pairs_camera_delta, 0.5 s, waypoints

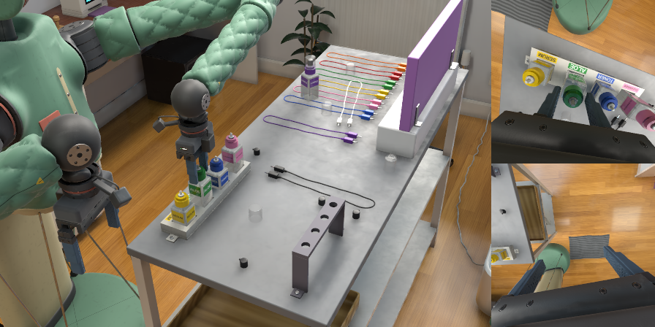R -258 137 1057, 4 82 58, -32 56 -76, 110. L -115 22 1506, 5 82 58, 38 -55 75, 47. Base. Camera 998, -4 -82 -58

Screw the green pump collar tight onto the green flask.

R: position x=+0 y=+0 z=+0 rotation rx=-0.1 ry=+0.0 rz=+0.0 | L: position x=+0 y=+0 z=+0 rotation rx=-2.6 ry=-48.9 rz=-34.5 | base forward=+0 left=+0 turn_left=+0.0
